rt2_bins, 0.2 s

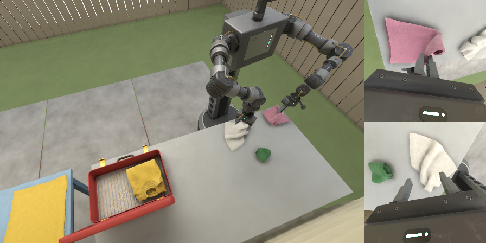R 446 -289 152, 0 0 -100, -93 -37 0, 70. L 445 71 90, -8 -38 -92, -18 -90 39, 9. Base. Camera 855 -908 1146, -52 24 -82, 46 89 -3

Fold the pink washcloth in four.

0 128 128 128 128 128 128 92 129 140 123 120 129 128 245 128 128 128
